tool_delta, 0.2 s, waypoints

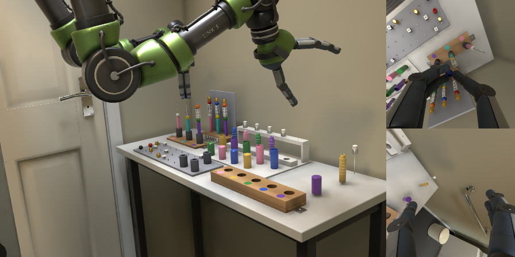R 267 116 927, 77 58 26, 61 -79 -5, 126, tips 0 -75 146, 12 74 147, -12 74 147. L -43 225 1480, 2 100 7, 2 -7 100, 4, tips 0 11 145, 12 -10 147, -12 -10 147. Base. Camera 416, -2 24 97, 100 7 0

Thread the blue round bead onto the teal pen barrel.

R500500500i500500500m500500500 L500508499499500500496t500497499i500503499m500503499 B500500500
